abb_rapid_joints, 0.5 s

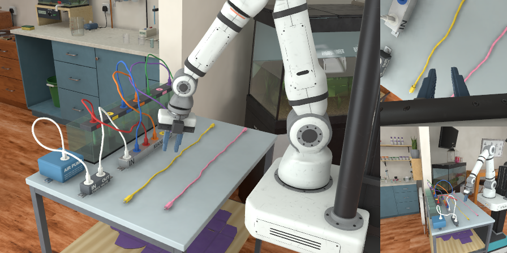R joints -17 9 135 -9 22 76, 499 104 121, 21 2 -98, -77 -62 -17, 26. Torso joints 492. Camera -60 984 671, 44 -79 -42, -87 -50 2
MoveAbsJ [-16.8,8.7,135.0,-8.9,21.9,76.2], vmax, fine, tool0;
g_MoveTo 25.7;
Set_torso [491.8];

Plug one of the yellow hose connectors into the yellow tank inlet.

MoveAbsJ [-11.0,12.3,130.9,29.4,31.2,49.7], vmax, fine, tool0;
